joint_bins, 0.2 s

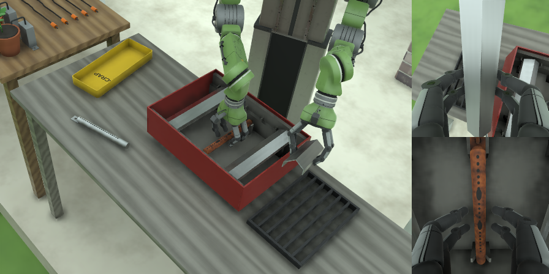R joints -25 -30 54 74 139 120 -82, 375 -60 76, 1 0 -100, -40 -91 0, 41, tips 18 -29 147, 18 29 146, -18 29 146, -18 -28 146. L joints 0 -42 74 84 148 104 -130, 504 199 244, 50 0 -86, -11 -99 -6, 49, tips 18 32 146, 18 -33 146, -18 -33 146, -18 32 146. Torso joints 803. Base. Camera 1490 209 1263, -66 -20 -73, -37 92 8

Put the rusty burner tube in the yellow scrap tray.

128 129 128 127 127 129 129 84 128 128 128 128 128 128 128 128 128 128 128 128 128 128 128 128 128 128 128 69 128 128 128 128 128 128 128 128 128 128 128 128 128 128 128 128
